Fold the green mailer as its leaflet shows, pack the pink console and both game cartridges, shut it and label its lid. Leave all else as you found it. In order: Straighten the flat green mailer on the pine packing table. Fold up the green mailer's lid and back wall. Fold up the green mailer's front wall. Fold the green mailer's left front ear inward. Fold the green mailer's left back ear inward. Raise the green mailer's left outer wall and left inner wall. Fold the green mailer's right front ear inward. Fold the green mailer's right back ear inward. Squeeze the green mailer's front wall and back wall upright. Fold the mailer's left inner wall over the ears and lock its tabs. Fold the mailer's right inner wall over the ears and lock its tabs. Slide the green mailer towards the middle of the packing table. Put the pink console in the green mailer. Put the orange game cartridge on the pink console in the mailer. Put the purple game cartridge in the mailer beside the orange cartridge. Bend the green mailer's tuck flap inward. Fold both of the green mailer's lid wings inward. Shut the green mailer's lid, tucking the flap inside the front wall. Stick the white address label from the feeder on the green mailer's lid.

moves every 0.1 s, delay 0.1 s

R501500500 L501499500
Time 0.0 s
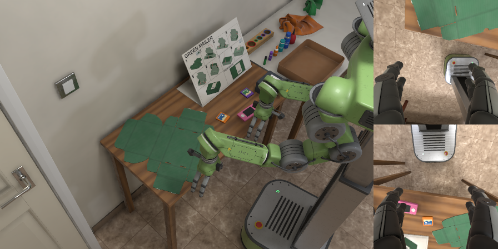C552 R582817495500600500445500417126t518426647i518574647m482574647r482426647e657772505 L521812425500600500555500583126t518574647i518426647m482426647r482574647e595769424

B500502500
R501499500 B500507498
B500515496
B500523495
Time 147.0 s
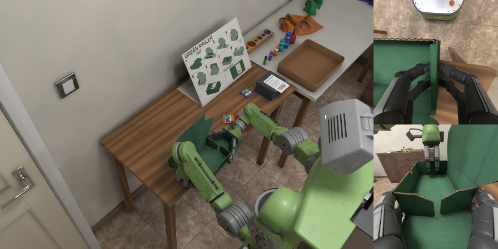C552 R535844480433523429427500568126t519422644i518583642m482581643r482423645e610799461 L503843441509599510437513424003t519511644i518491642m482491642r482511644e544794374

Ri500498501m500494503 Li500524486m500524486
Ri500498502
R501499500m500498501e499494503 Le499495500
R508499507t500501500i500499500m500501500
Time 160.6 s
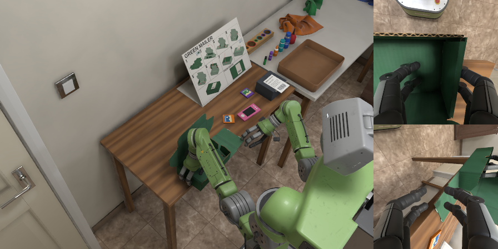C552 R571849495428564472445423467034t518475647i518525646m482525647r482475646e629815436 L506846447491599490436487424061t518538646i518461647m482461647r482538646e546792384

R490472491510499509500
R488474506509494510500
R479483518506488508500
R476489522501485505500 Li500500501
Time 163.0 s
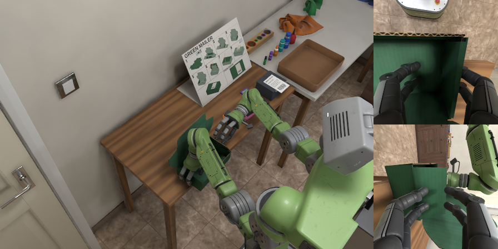C552 R538825485438523425485403482032t518477646i518525646m482525647r482477647e610798463 L506846447491599490436487424060t518538646i518462647m482462647r482538646e546791384

R500523499501501500500t500500499r500499500
R496514495507501494500t500502499
R495504493513500489500r500501499
R495499493515500487500m500499500 Lm500499500
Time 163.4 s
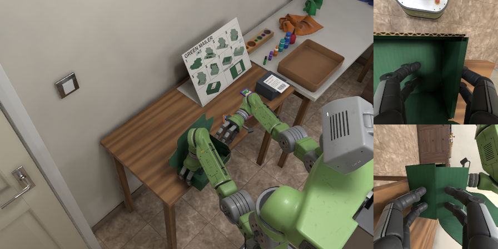C552 R539835486438526426483404480036t518474647i518525646m482526647r482474647e610801464 L507846447491599490436487424060t518538646i518462647m482462647r482538646e546791384

R495499493516500486500 Li500500501
R495500493516500486500i500500501
R495501493516500487500i500500501m500499500
R495504494516500487500m500499500
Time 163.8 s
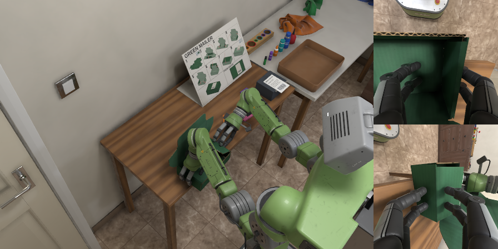C552 R538835484445553435466415459034t518475647i518525646m482525646r482475646e610801458 L507846447491599490436487424060t518538646i518462647m482462647r482538646e546791384

R495505494516500486500 Lm500498500
R496507494515500487500
R497509495513500488500i500499500
R498509496510500491500
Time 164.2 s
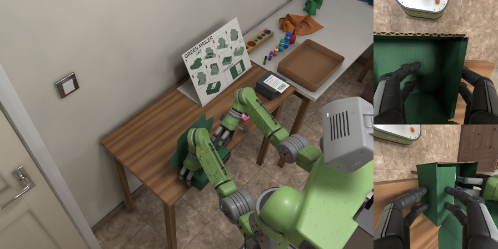C552 R536837483457575450452434442035t518475647i518526647m482525646r482475646e608801452 L506846447491599490436487424060t518538646i518462646m482462646r482538646e546791384

R498508498507500494500
R499506498504500496500i500498500
R500504499
Ri500497500m500497500 Lm500499501
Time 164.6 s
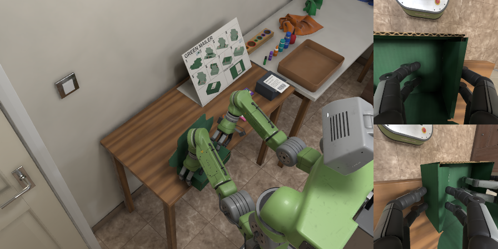C552 R536840482464583458447445436036t518475647i518526647m482526647r482475646e607802450 L506846447492599490436487424060t518538646i518461646m482462646r482538646e546791384

hold
hold
Ri500496499
R500502499501500499500t500503500i500498499m500498500r500502500 Li500501501
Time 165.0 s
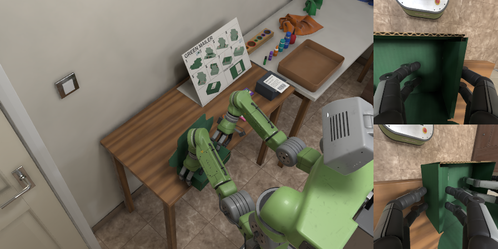C552 R536840482465584458447445436036t518475647i518526647m482526647r482475646e607802450 L506846447491599490436487424060t518538646i518461647m482462647r482538646e546791384

R500503498504500496500t500505500m500499500r500504501
R499505497508500492500t500505500i500499500r500504500
R499506497511500490500t500501500i500500501m500499500r500505500 Li500501501m500499500
R499506498512500490500t500501500i500499500r500501500
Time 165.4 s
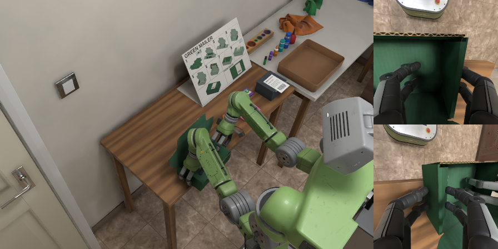C552 R536841482469588463444452433032t518478647i518527646m482527647r482478647e606802449 L506846447491599490436487424060t518538646i518462647m482462647r482538646e546791384

R500506499511500490500t500510497i500484496m500484496r500513496
R500505499511500490500t500519492i500471489m500471489r500526489
R500505499511500491500t500524489i500465484m500464484r500533483
R500503499511500491500t500520490i500473487m500473487
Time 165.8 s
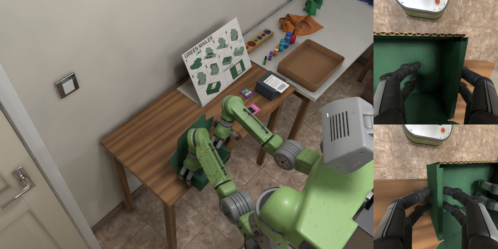C552 R536844482482596478439472426019t518484645i518519645m482519645r482485645e603802446 L506846447492599490436487424060t518538646i518462647m482462646r482538646e546791384

R501505499511500490500i500476489
R501507500512500490500m500475489
R501508500511500490500m500476490
R502509501510501491500i500478492m500477491 Li500502501
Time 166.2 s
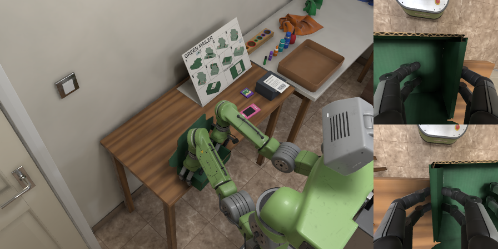C552 R536844482494600494437491423016t518485645i518517643m482517643r482485645e600802443 L506846447491599490436487424061t518538646i518461647m482461647r482538646e546791384

R503510502507501493500
R503510502505500494500i500476491m500475490 L500505497i500503501m500501500
R503506503502500496500 L500497497
R504502503500501499500 L499486497498500501500
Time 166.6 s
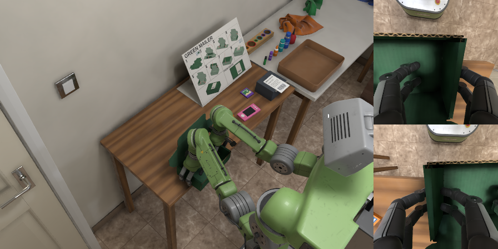C552 R535844481501600503436503423016t518484646i518516642m482516642r482484646e598802441 L506846446491599490436487424061t518538646i518461647m482461647r482538646e546791384

R504499502499501500500 L498469498
R504496501498500501500 L498460496i500499499
R503495500 L499471495500499500500
L500489497
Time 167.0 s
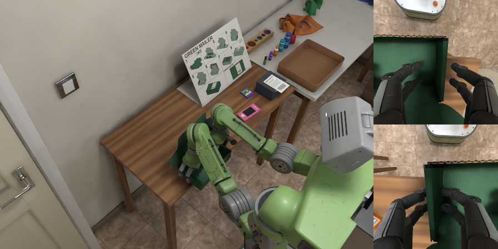C552 R536843483499600500436499423016t518484646i518515642m482515642r482484646e599801442 L505835446491599489437485424058t518538646i518463647m482462647r482538646e546785384

hold
hold
L501500499
hold
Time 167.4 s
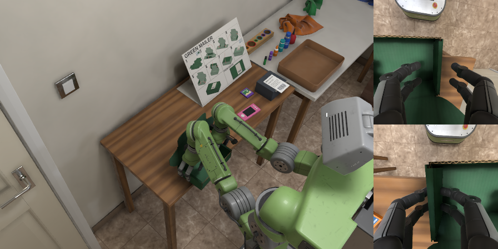C552 R536843483499600500436499423015t518484646i518515642m482515642r482484646e599801442 L505832445491599489437486424060t518538646i518462647m482462647r482538646e545784384

hold
hold
R501500499
hold
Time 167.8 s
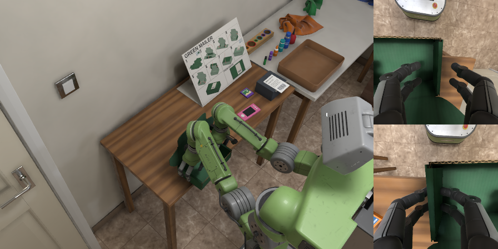C552 R537843482499600500436499423015t518484646i518515642m482515642r482484646e599801442 L505832445491599489437485424060t518538646i518462647m482462647r482538646e546784384

hold
Rt500508500i500494501m500494501r500507500
Rt500511500r500508500
hold
Rt500512498i500492499m500493499
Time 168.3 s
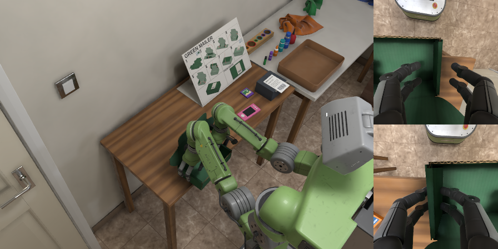C552 R537843482499600500436499423017t518483649i518516645m482516645r482483648e599801442 L505832445491599489437485424060t518538646i518462647m482462647r482538646e546784384

Rm500492499
Rt500511498i500491499r500508498
Rm500492499
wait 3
R501501500498501502500t500520492i500487495m500487495r500519492
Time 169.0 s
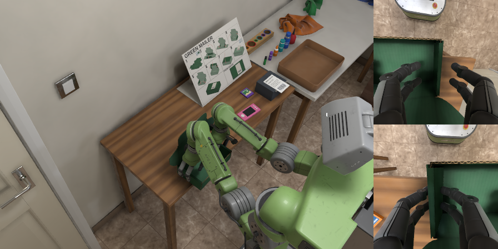C552 R537842482499600500436499423016t518484651i518516647m482516647r482483649e599801442 L505832445491599489437485424060t518538646i518462647m482462647r482538646e546784384

R502501501496501503500t500529486i500474488m500475488r500532484
R503501502496500504500t500536480i500464480m500465480r500541475e503504505
R503500502496500503500t500534481i500463479m500464479r500539476
R503499502497500502500t500531482r500535478
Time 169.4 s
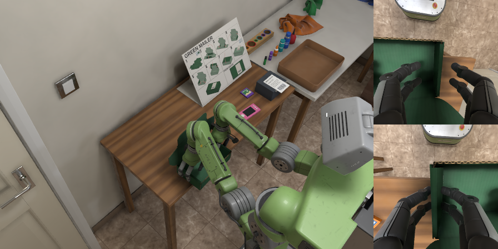C552 R537843483496600495436494423011t519489649i518516646m482515646r482488648e600801443 L505833445491599489437486424060t518538646i518462647m482462647r482538646e546784384

R502498501498500502500t500525485m500469482r500530481
R502500500
hold
R500501498503500498500
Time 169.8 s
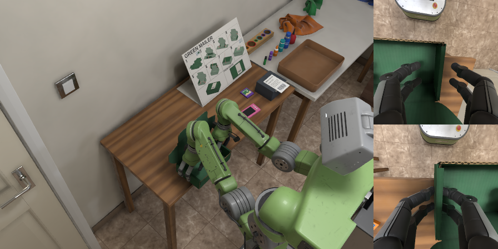C552 R538843484493599492436489423003t519493647i518512645m482511644r482492646e601801444 L505833445491599489437485424060t518538646i518462647m482462647r482538646e546784384

R498503497506500495500
R498505497507500494500
R499506497507500494500
R500507498505500496500i500469483m500470483
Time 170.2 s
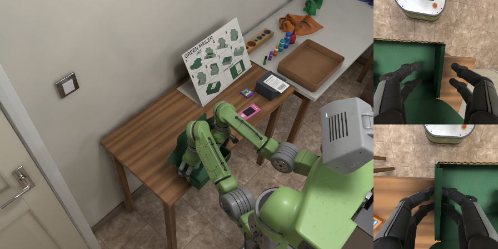C552 R537843483499600499436498423003t519493647i518512644m482511644r482492646e600802442 L505832445491599489437485424060t518538646i518462647m482462647r482538646e546784384

R500508498502500497500
R501506499500500499500
R501503499499500501500
R501500499498500501500
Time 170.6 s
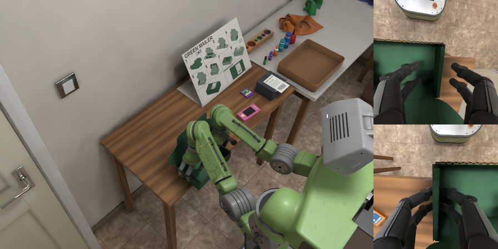C552 R537843483503600504436505423003t519493647i518511644m482510644r482491646e598802442 L505832445491599489437485424060t518538646i518462647m482462647r482538646e545784384

R501498499498500501500
hold
hold
hold
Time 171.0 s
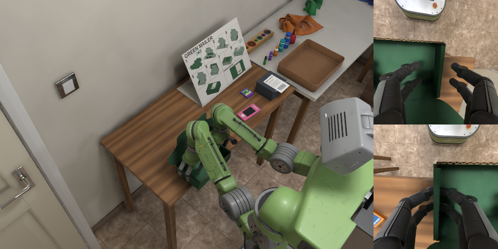C552 R537843483501600502436502423003t519493647i518512644m482510644r482491646e599801442 L505833445491599488437485424060t518538646i518462647m482462647r482538646e545784384

hold
R500498499
hold
hold
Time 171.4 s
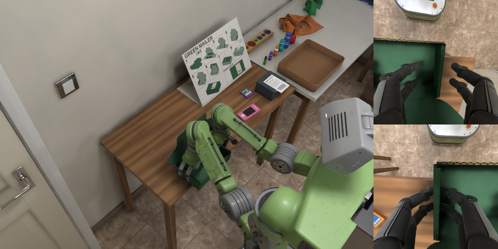C552 R537843483501600502436502423003t519493647i518512644m482510644r482492646e599801442 L505832445491599489437485424060t518538646i518462647m482462647r482538646e546784384

hold
L500493497505496496500t500506500i500494500m500495500r500506500
L500487494510491492500t500511500i500489500m500489500r500511500
L500484493512489490500m500490500
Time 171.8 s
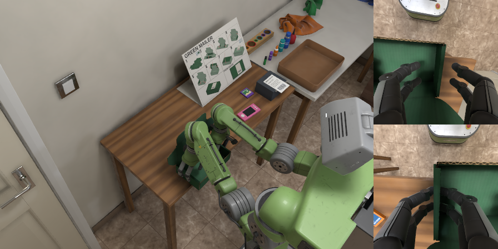C552 R537843483501600502436502423003t519493647i518512644m482510644r482492646e599801442 L505831444495600493440491421065t518541646i518460647m482460647r482540647e545784383

L501485493512489489500
L502488495510488489500
R501499500 L503492497508487488500
L504495499506487487500
